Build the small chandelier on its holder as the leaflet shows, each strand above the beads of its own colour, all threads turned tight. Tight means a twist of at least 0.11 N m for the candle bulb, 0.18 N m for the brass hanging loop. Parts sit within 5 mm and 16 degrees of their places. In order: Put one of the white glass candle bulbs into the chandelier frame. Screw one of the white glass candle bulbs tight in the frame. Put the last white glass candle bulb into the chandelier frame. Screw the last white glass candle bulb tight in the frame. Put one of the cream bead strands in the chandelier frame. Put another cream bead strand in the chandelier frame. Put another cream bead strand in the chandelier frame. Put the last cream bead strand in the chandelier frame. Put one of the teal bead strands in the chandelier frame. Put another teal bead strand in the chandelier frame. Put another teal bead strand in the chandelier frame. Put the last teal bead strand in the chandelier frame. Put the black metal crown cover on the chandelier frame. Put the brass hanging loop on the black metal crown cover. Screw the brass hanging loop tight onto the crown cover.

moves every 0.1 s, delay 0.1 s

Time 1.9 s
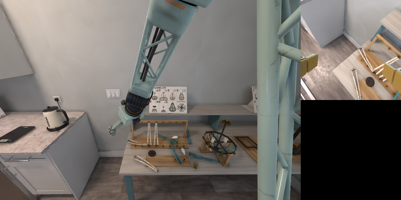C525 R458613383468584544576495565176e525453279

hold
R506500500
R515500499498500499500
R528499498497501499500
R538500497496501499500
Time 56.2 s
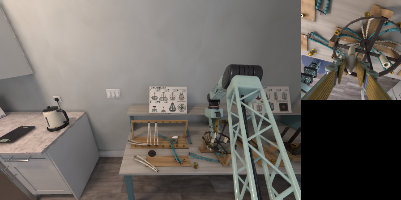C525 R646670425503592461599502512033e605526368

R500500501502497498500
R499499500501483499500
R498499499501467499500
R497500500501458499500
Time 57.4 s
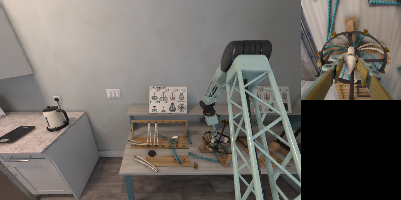C525 R645671424538592495513500599042e589502356

R501499497500457501500
R501499498500461501500
R501500498501464501500
R502500498501471501500
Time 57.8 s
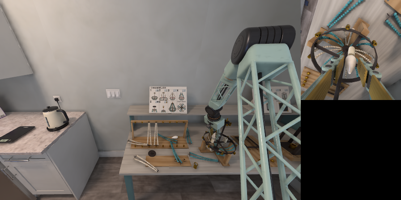C525 R645670423534592518453501588042e592494347

R502499498501484501500
hold
hold
hold
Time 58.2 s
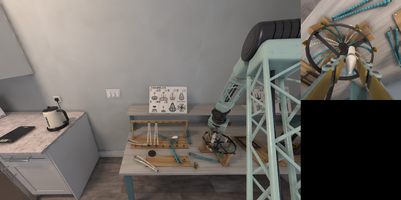C525 R645670422528592527431500572042e596492342

hold
R500501500500501500486
hold
hold
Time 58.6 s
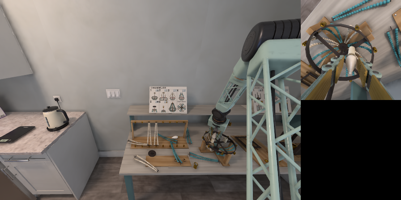C525 R646670422528592527432499573042e596492342

hold
hold
hold
R500500500500500501495
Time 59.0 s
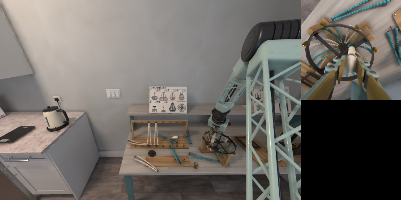C525 R645670422528592527432499573031e596492343

R500500501500510501500
R500500501500524500500
R499500502500534499500
R499500503500539500500
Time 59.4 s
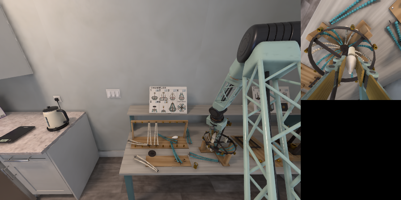C525 R646670422533593519449500586031e594493345

R499500503502542501500
R500500504502543500500
R501501504503543499500
R501501504504543498500
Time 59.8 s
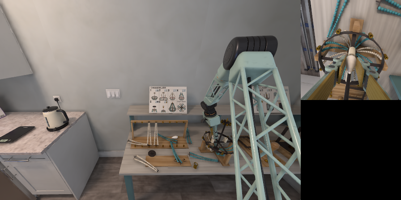C525 R645670423537593494508503600031e589501354

R502501504504542498500
R502501504504542498500
R503501504504543498500
R503501504504544498500
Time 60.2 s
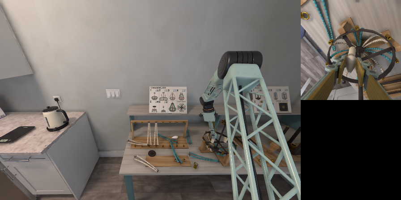C525 R645670424528592472565503576031e592512363

R503501503504543497500
R503501502502543498500
R503501502502539498500
R503501501502524498500
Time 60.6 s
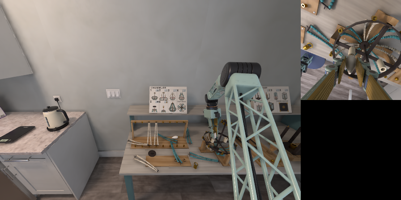C525 R646670425508592461597502525031e601524368

hold
hold
hold
R501502500500500499512
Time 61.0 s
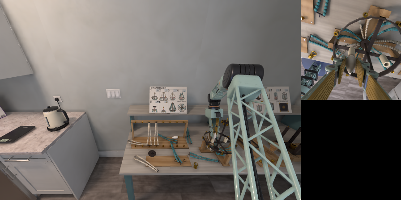C525 R646670425504593462599500512030e605525367

hold
hold
hold
hold
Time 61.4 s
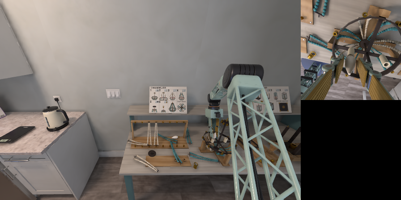C525 R647671425505592462599500511042e604526367

hold
R500497501
R500488505
R499482508500498500497
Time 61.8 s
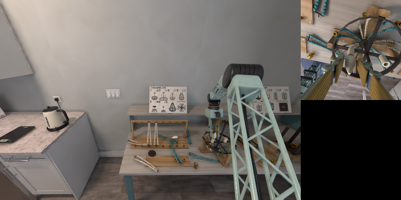C525 R647670425505593462599499512042e604525367

R497485508500492501500
R495494507500484502500
R493501505500478503500
R492504505500475503500
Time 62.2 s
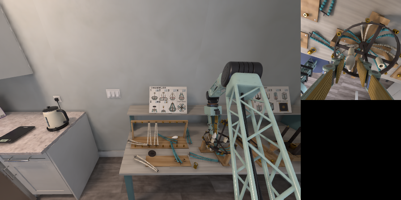C525 R645665429509593464596502527039e602523367

R492505504500474503500
R491505505500473502500
R491506504499473502500
R490506504498473502500
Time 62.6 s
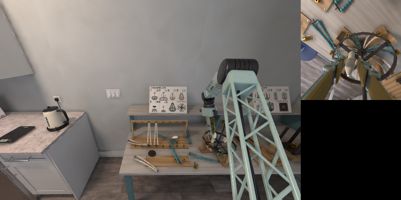C525 R642667430518593468579506560039e596520367

R490507504498473502500
R489506502497473502500
R488506503497474502500
R488506503496474502500
